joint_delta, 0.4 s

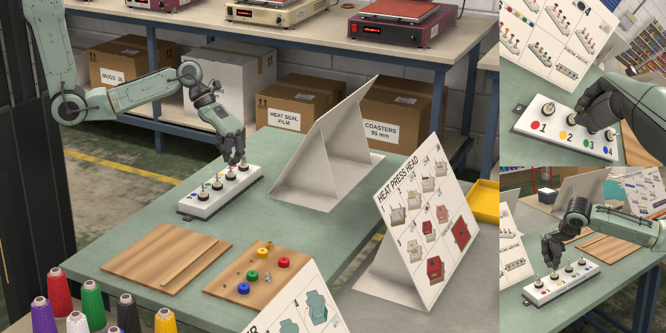R joints -46 -2 108 -28 -82 49, 456 270 103, 0 0 -100, 100 -9 0, 3, tips 20 45 149, 31 65 150, 7 69 149, -13 50 71. Torso joints 836. Base. Camera 1587 -1248 988, -52 74 -43, 82 57 -2

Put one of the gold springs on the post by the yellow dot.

R500498490499510506498t500504499i499498499m500498500r500500501 B500500500
